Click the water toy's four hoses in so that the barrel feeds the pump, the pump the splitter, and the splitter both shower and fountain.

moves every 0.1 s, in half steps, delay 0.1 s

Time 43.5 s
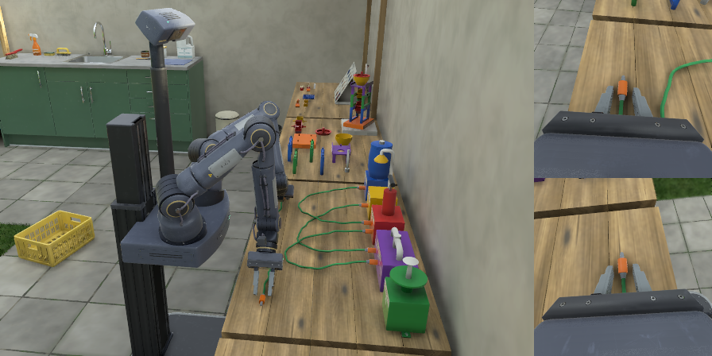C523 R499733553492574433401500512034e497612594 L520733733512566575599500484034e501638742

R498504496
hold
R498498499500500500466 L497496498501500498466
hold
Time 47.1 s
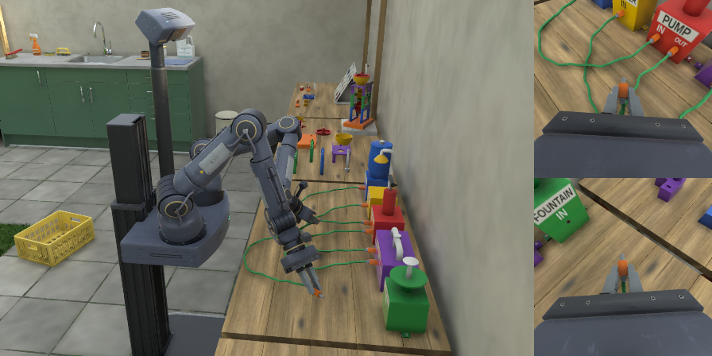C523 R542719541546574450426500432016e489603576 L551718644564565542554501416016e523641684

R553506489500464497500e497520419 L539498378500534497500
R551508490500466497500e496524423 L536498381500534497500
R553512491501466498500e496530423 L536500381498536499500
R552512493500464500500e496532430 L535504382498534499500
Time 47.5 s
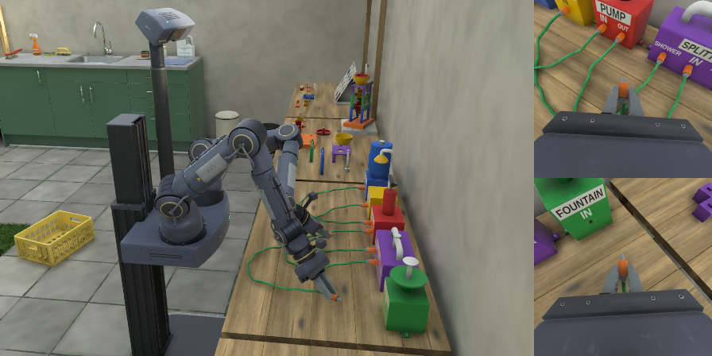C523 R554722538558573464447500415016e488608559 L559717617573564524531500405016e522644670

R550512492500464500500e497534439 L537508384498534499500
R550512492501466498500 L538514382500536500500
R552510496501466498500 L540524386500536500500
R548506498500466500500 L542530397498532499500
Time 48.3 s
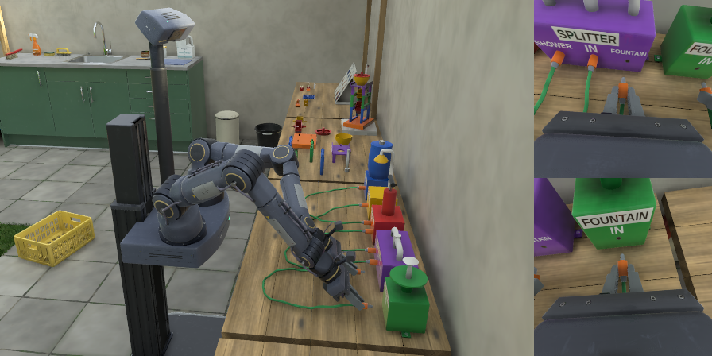C523 R574726535568573492488500401016e486621540 L577725575577564492489501401016e517657650

L516498502
R500498503
hold
hold
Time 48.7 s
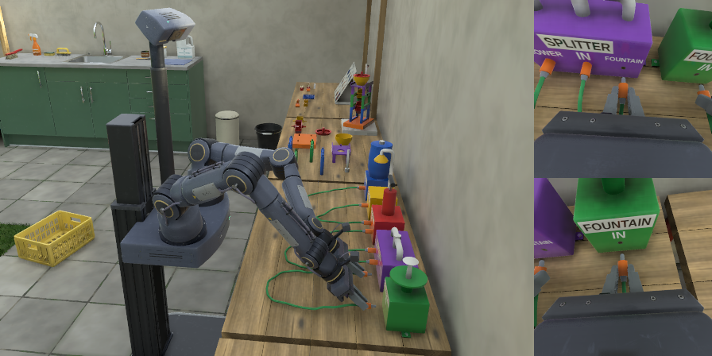C523 R575726535568573492488500401016e487621541 L580725574576564491488500401016e517658650

L499498504
hold
R498496503 L499498504
R499496504 L498498506
R499496504
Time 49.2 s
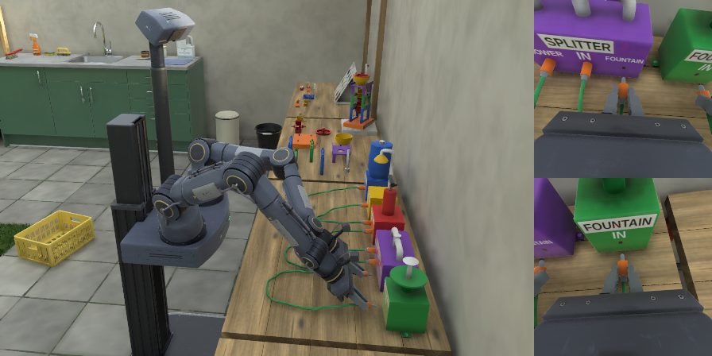C523 R575726535568573492488500401016e487621541 L581725575576564491488500401016e517658650

hold
hold
hold
R508496499 L510498500500500503500
R520496500 L521500498500500507500
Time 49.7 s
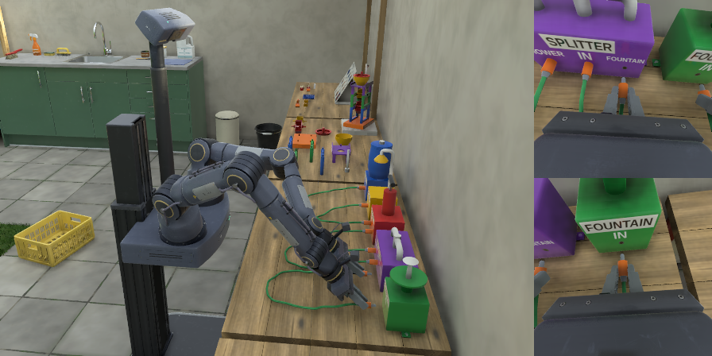C523 R576726535568573492488500401016e487621541 L581725575576564491488500401016e517658650

R523498499499498502500 L523500499
R520498500 L520498500500502503500
R517496500 L516498499
R516496499 L514496501
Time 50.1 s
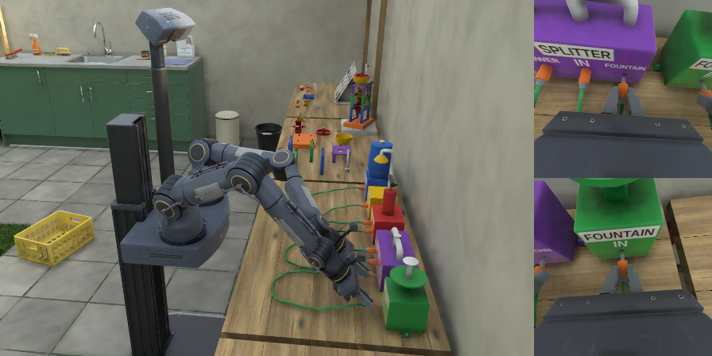C523 R581726535567573492489500401016e490623543 L586726574574567491488500401016e516660649

R517496500500502497500 L518498503500498497500
R520496500 L522498504
R526494499498500496500 L528498505500498497500
R536492498497500493500 L536498508499498494500
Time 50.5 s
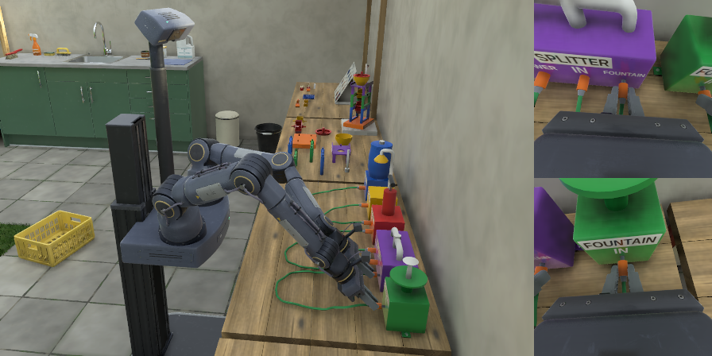C523 R583726534567573492488500401016e492625545 L589725574574567491488500401016e515662647

R538490498497500490500 L541498512
R544490497498500489500 L549498513499496492500
R545488495 L547498514
R545488495497502488500 L546496515
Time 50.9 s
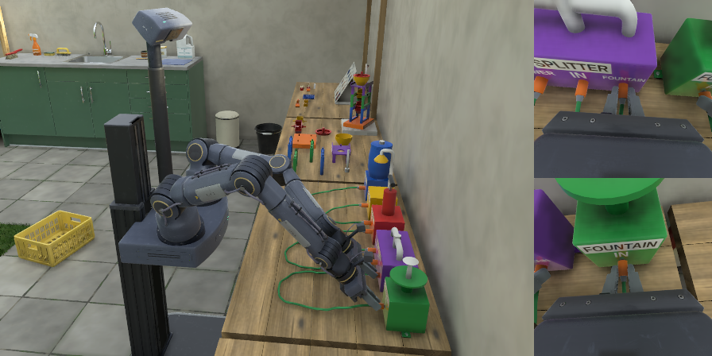C523 R585726534568573493489500401016e493627545 L591726574574566491489500401016e514664645

L546496515
R538488498 L541496515
R524490498497500493500 L522496511500498493500
R510494500498500496500 L505498506500500497500
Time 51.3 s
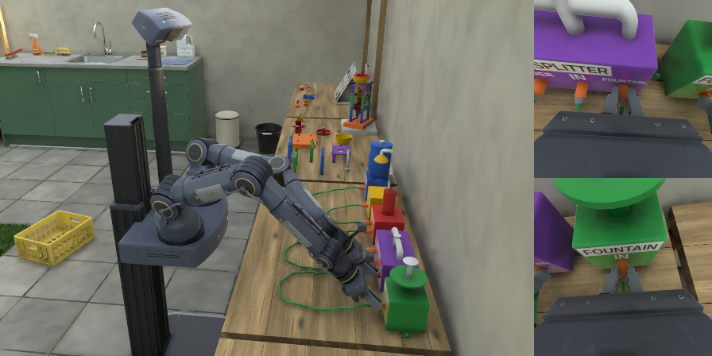C523 R586726534568573492488500401016e493626546 L592726574574567491488500401016e514664646

R500496500500500497500 L495498504500500500500
R496498502500500500500 L488498503502500501500
R495498504 L488498503
hold
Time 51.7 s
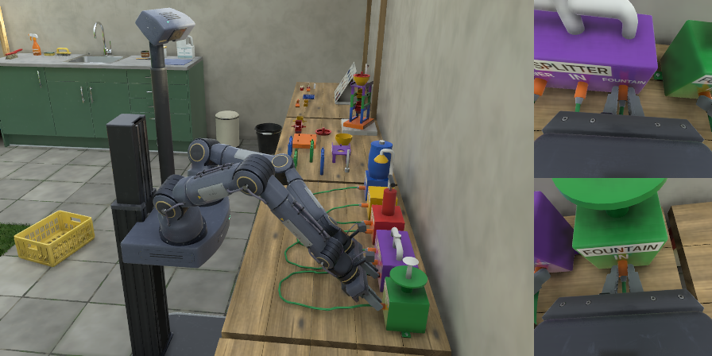C523 R586726534567573492488500401016e493625545 L592726574574566491488500401016e515662647

hold
L496496502500500500500 B500500500
hold
hold
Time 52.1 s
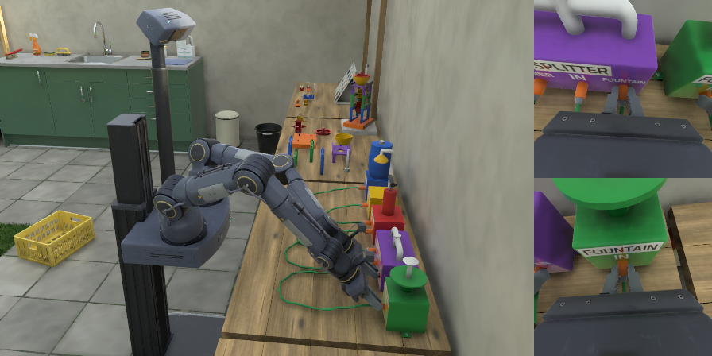C523 R586726534567573492488500401016e493625545 L592726574574566491488500401016e515662647

hold
hold
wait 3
R496498505500500500513 L496498502500500500513
hold
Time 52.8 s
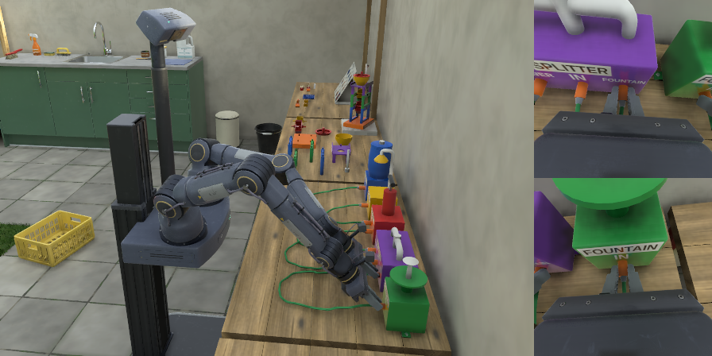C523 R586726534567573492488500401016e493625546 L592726574574567491488500401016e515662647

hold
hold
hold
hold
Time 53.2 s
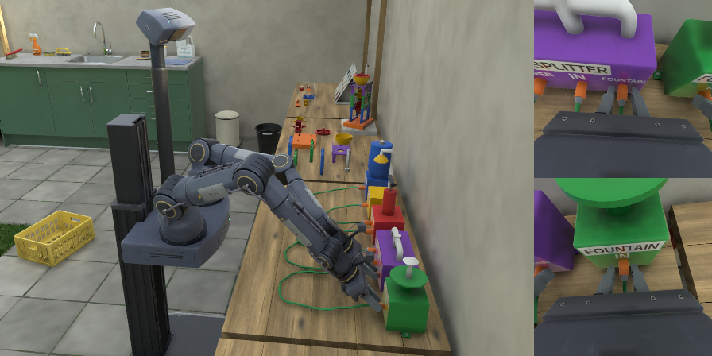C523 R585726535567573492488500401029e493625546 L591726574574567491488500401029e515662646

R497498500500500500540 L500498503500500500540
R487486501500500500540 L485488504500500500540
R469470502500500500526 L460472504500500503527
R452452505 L443454508500502503500
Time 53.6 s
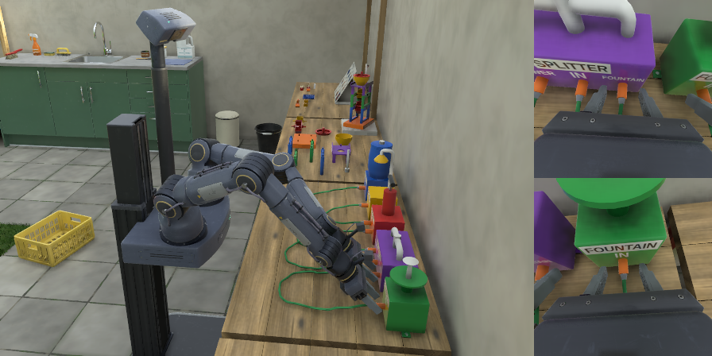C523 R583723534567574492488500401070e490621545 L588723574573567491487500401070e516659648

R439438506500502500500 L433442508499506502500
R433430508501506498500 L430432509500510503500
R426426511500508497500 L424426510500514503500
R420426509500508497500 L418424508500518503500
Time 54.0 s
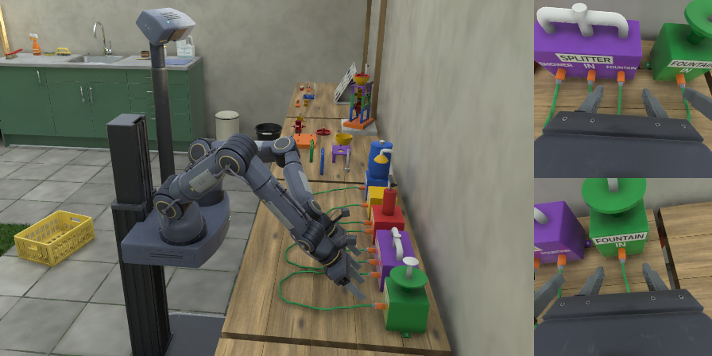C523 R568709536568573490485500401070e478606546 L573709575572568485480500402070e518645658

R416432511500506497500 L413428509501518506500
R414450510498506499500 L414444507501518506500
R421472510498508499500 L419468506502518504500
R438490507501508498500 L434488507502516504500
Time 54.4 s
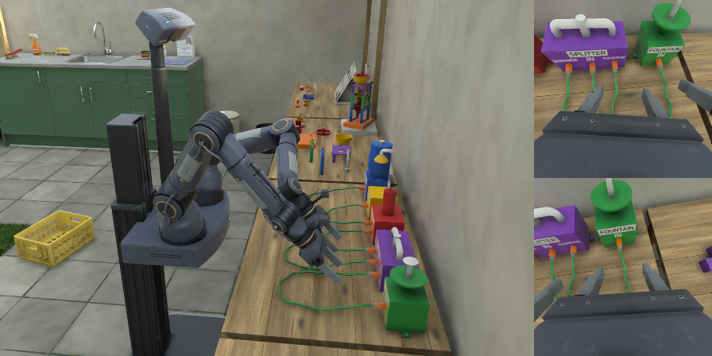C523 R551698538569571485479500402070e462594549 L555698576567570476467500406070e518633665

R455500505 L452498505502512504500
R475502504500502500500 L473502503
hold
R498498503
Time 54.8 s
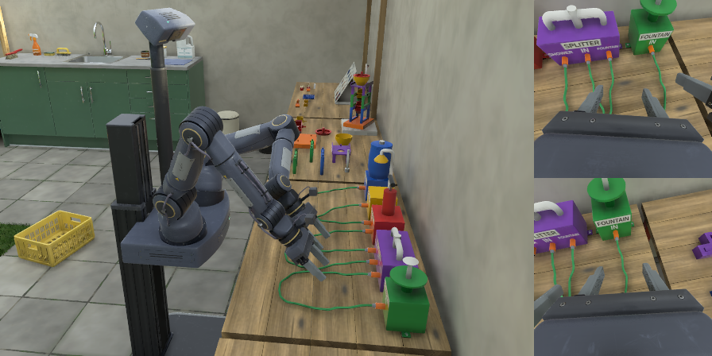C523 R544698538569571484477500403070e458593548 L548698577565572474462500408070e517632667

L498498503
hold
hold
hold
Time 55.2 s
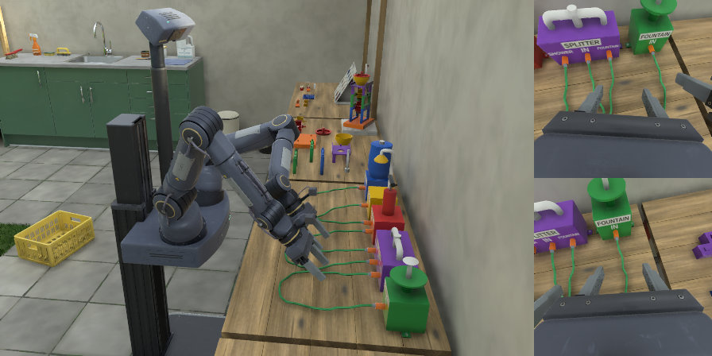C523 R544698538569571484477500403070e458593548 L548698577565572474462500407070e517632667

hold
hold
hold
hold
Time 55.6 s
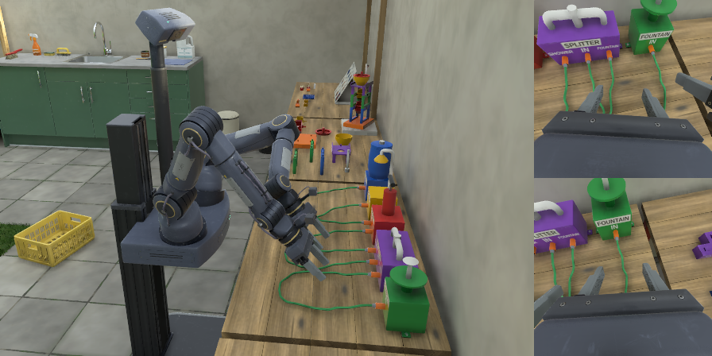C523 R544698538569571484477500403070e458593548 L548698577565572474462500407070e517632667

hold
hold
hold
hold
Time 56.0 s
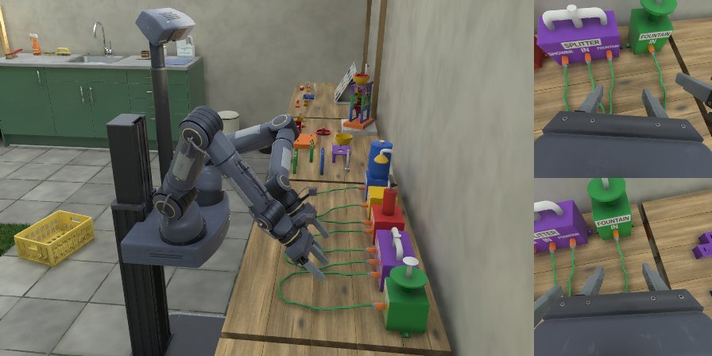C523 R544698538569571484477500403070e458593548 L548698577565572474462500407070e517632667

done
